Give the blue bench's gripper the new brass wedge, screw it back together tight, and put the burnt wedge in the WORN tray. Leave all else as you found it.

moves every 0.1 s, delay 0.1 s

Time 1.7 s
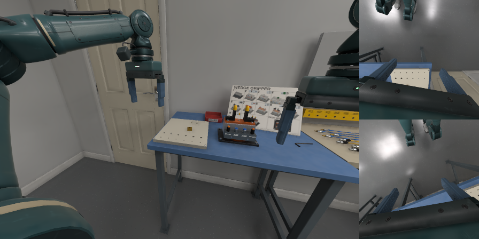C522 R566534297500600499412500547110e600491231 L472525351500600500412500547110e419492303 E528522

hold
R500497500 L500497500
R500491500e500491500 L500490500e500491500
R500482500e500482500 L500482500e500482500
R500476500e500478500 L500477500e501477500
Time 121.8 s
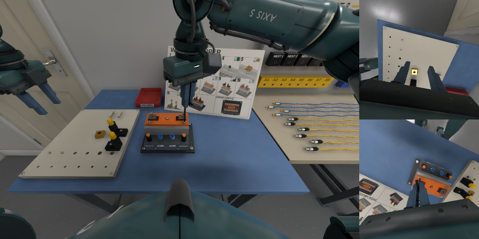C543 R506551321499600502430501429004e578513305 L395559328500600500501500600046e371519259 E500543

R501494500500490499500
R500489498499532499500
R498491497499552499500e496483495
R496497498500555500500e498484494
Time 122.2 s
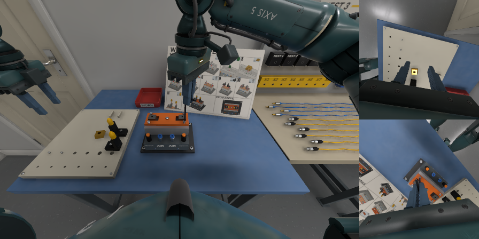C543 R506548321500600501427501431004e577510304 L395559329500600501501499600046e371519259 E500543

R496500499500555501500e498486495
R496500499500555501500
R496499500500555501500
R496500501500555500500
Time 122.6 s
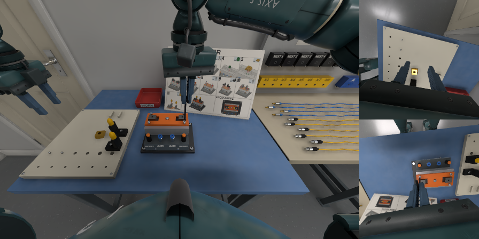C543 R504548321501600501400501507004e575505302 L395559329500600501501499600046e371519259 E500543

R497500502500556500500e497486493
R497500502500556500500
R497499502500555501500
R498500503500555501500
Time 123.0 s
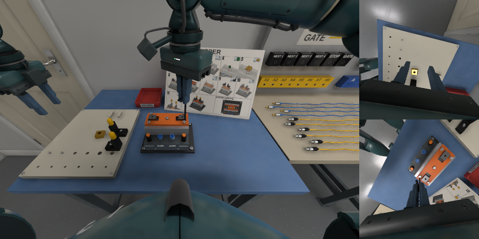C543 R503548322502600500439501579004e573499300 L395559328500600500501500600046e371519259 E500543

R499500504500555500500e497486492
R500500504500555500500
R500499503500556500500
R501500503500556501500
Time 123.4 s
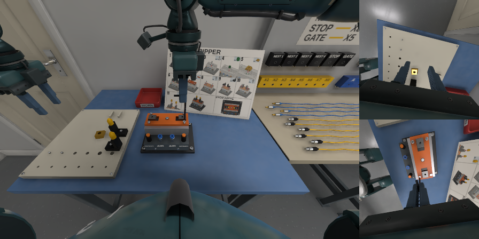C543 R503548323501600499517501599004e572494297 L395559329500600501501499600046e371519259 E500543

R502500503500555500500e498486490
R502500503500555500500
R502499503500555500500
R504500502500555500500
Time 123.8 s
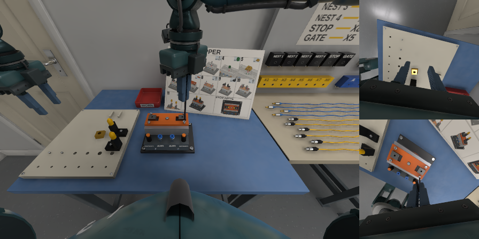C543 R503548325500600499585501553004e571488293 L395559329500600501501499600046e371519259 E500543

R504500501500555500500e497484486
R504500500500555500500e495483484
R503499499500556500500e494484484
R503500499500556500500
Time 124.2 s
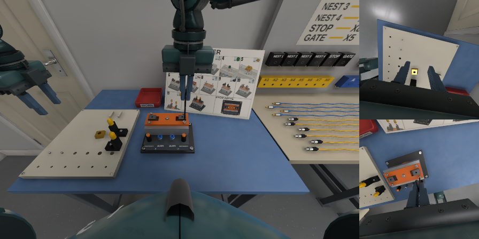C543 R505548325499600499596501473004e569481286 L395559328500600500501500600046e371519259 E500543

R503500498500555500500
R503500497500551501500
R502500498500532500500
R500500500500511500500
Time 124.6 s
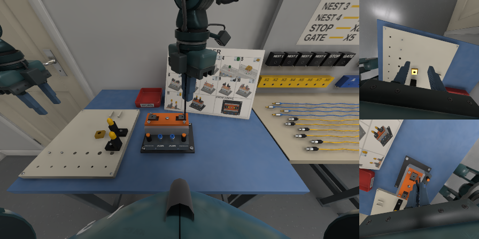C543 R506548324498600500550501414004e566476281 L395559329500600501501499600046e371519259 E500543

R500500500500502500500
hold
hold
R500504500500501500500
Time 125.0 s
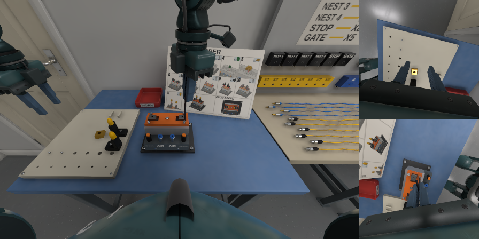C543 R506548324499600500546501411004e566476280 L395559329500600501501499600046e371519259 E500543

R500508500
R500509500499499500500
R499507501500493500500
R498505501500473500500e503507508
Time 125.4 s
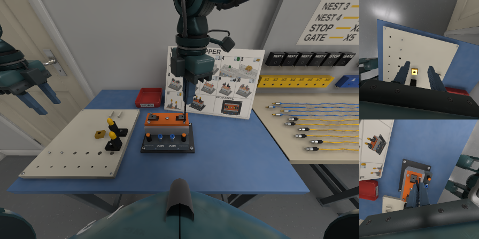C543 R506550324499600500547500412004e566477282 L395559329500600501501499600046e371519259 E500543

R498505502500452500500e507513514
R497504502499443500500
R496504501499441500500
R496504500499440500500
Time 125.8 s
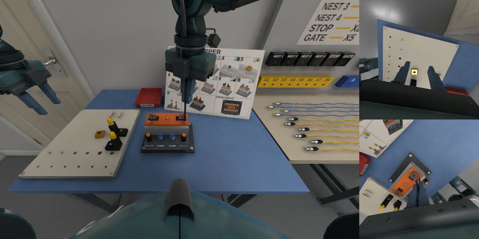C543 R505550325499600499592500462004e569483288 L395559329500600501501499600046e371519259 E500543

R497502500500440500500
R497501499500441500500e504514513
R497501498500441500500
R497501498500441500500
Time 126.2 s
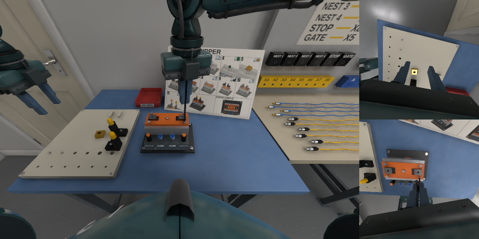C543 R503551324500600499588500548004e571490294 L395559329500600501501499600046e371519259 E500543

R498501497500441500500
R499501496500441499500e502513508
R499500496500441499500e502512507
R501500496499441499500e503513508
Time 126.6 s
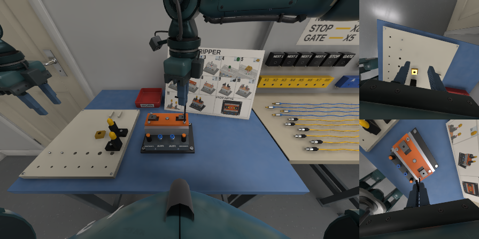C543 R502551323501600500519500598004e572496298 L395559328500600500501500600046e371519259 E500543

R502500496499441500500e505513507
R503500496500441500500
R503500497500441499500
R503500498500441499500
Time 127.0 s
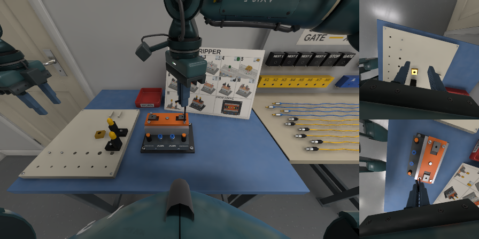C543 R503551321501600501435500576004e575502301 L395559328500600500501500600046e371519259 E500543

R504500498500441499500e504512505
R504500499500441499500e504510504
R504500500500441499500e504512505
R504500501500442499500e503513505
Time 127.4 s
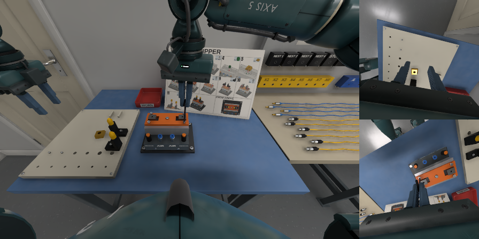C543 R504551321500600502400500498004e577508303 L395559329500600501501499600046e371519259 E500543

R504500501500442499500e503512504
R503500502500441499500e502512504
R503499502500449499500
R501493500500489499500
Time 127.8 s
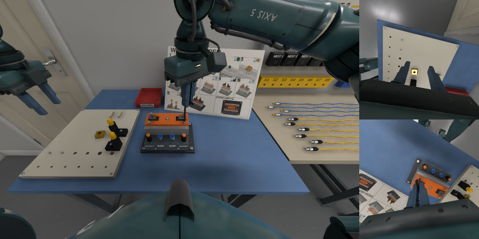C543 R506551322499600501437500422004e578513305 L395559328500600500501500600046e371519259 E500543

R499488498500532499500
R498491497500552499500
R497497498500555500500e498485494
R496500499500555501500
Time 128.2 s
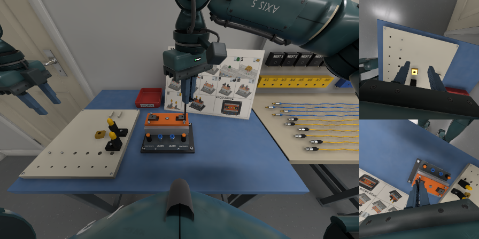C543 R505548321501600502410501457004e576507303 L395559329500600501501499600046e371520259 E500543

R496500499500555501500
R496500500500555501500e497487494
R497500501500555501500e496485493
R497499502500555501500
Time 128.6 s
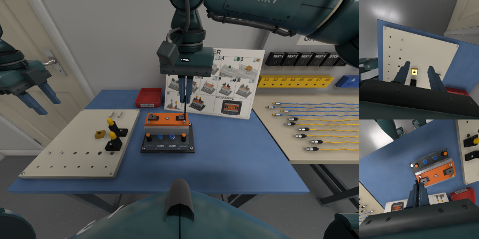C543 R504548321501600501407501537004e575501301 L395559328500600500501500600046e371519259 E500543

R497500502500555501500
R498500503500556500500
R498500503500556500500e495486493
R499500504500555501500
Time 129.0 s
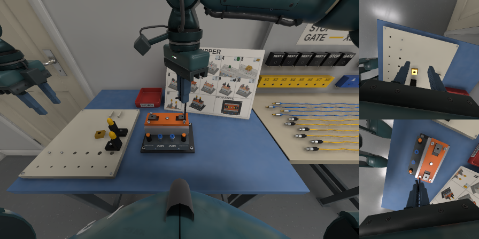C543 R503548322502600500466501594004e573496298 L395559329500600501501499600046e371519259 E500543

R500500504500555501500
R501500504500555500500e496486491
R501499503500555500500e495484489
R501499503500556500500
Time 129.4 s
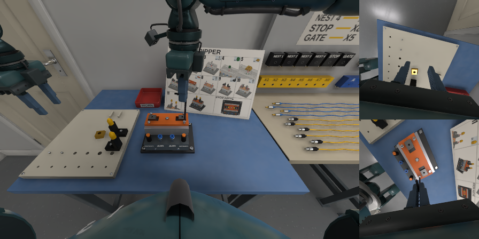C543 R503548324501600499546501589004e571491294 L395559328500600500501500600046e371519259 E500543

R503500503500556500500
R503500502500555500500
R503500501500555501500e497485487
R504500500500555500500
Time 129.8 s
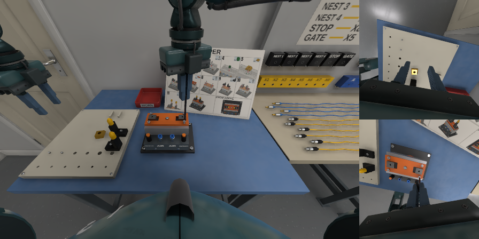C543 R504548325500600498597500525004e570485290 L395559328500600500501500600046e371519259 E500543

R504500499500555500500
R503500499500555500500
R503499499500555500500e492483483
R503499498500555500500
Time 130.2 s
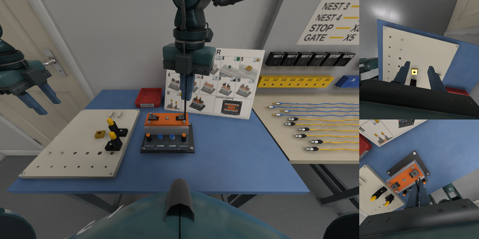C543 R505548325499600499584500445004e567478283 L395559329500600500501500600046e371519259 E500543

R502500497500552501500e496491489
R501500498500533501500
R501500500
hold
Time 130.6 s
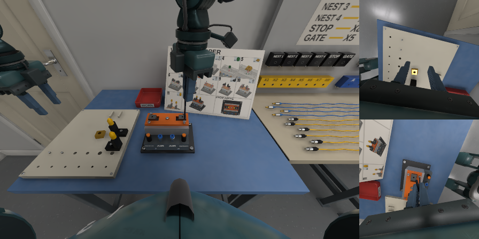C543 R506548324498600500538501407004e566476280 L395559328500600500501500600046e371519259 E500543

hold
R500503500500502499500
R500506500500504499500
R499506500500503500500
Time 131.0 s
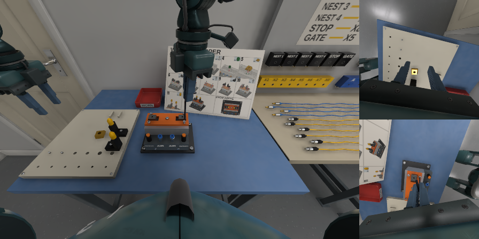C543 R506549324499600500536500407004e565476280 L395559329500600501501499600046e371519259 E500543

R499505500
R500506500500498500500
R500506500500493500500
R500504502500474500500
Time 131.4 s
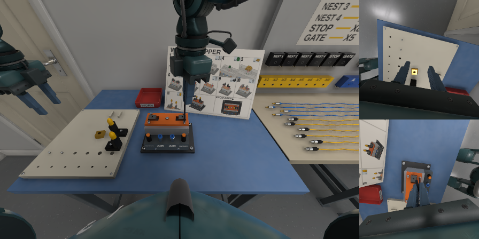C543 R506551324499600500537500407004e566476281 L395559329500600501501499600046e371519259 E500543

R499502502500455499500
R498502503500446499500
R497502502500444500500
R497502502500444500500
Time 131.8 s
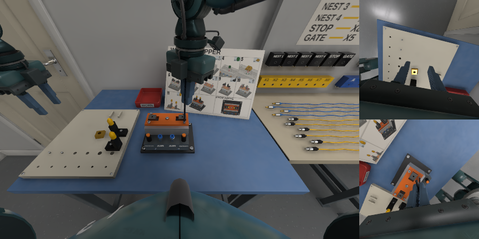C543 R505551324499600499586500449004e570483288 L395559329500600501501499600046e371519259 E500543

R497502501500444500500
R497502500500444500500e504514512
R497502499500444500500
R497502498500444500500
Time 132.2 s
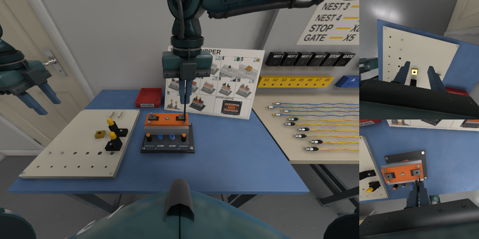C543 R504551325500600499596500529004e571489294 L395559329500600501501499600046e371519259 E500543

R498502498500444500500
R498502497500444500500
R499502497500444500500e502512508
R500502496499444500500
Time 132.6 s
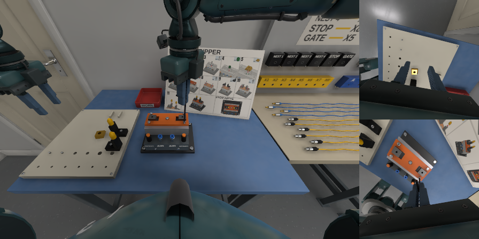C543 R503551324501600500543500590004e572495298 L395559329500600501501499600046e371519259 E500543

R500502496500444499500
R501502496500444499500
R502502497499444500500e504513506
R503502497499444500500
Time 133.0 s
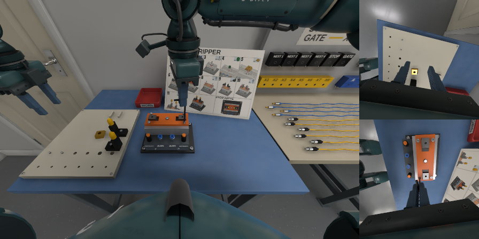C543 R503551322501600501462500593004e574501300 L395559329500600501501499600046e371520259 E500543

R503502497500444499500
R504502498500444499500
R504502499499444499500e504512505
R504502500499444499500e504511504
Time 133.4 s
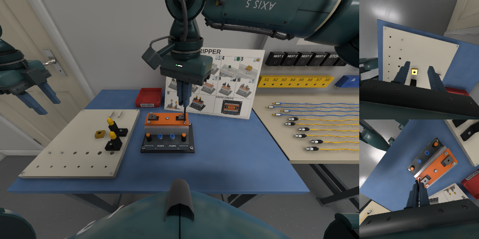C543 R504551321500600502406500534004e576506303 L395559329500600501501499600046e371519259 E500543

R504502500500444499500e503513505
R504502501500443499500e503514505
R504502502500444499500e502513505
R503502503499444499500e502512504
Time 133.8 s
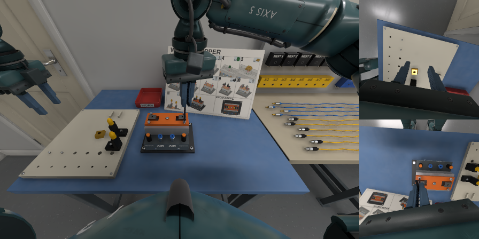C543 R505551321499600502412500453004e577511305 L395559329500600501501499600046e371519259 E500543

R503501503500451499500
R501495501500490500500
R499490498500532500500
R498491497500551500500
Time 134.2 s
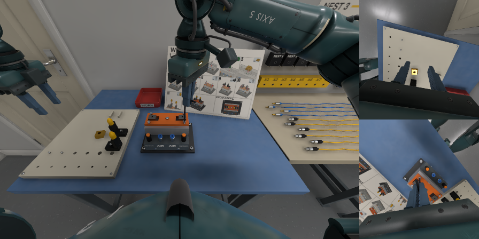C543 R506549322499600501434500425004e577511305 L395559328500600500501500600046e371519259 E500543

R497497498500554500500e498486495
R497500499500554500500
R497500499499551501500
R498500500500532501500
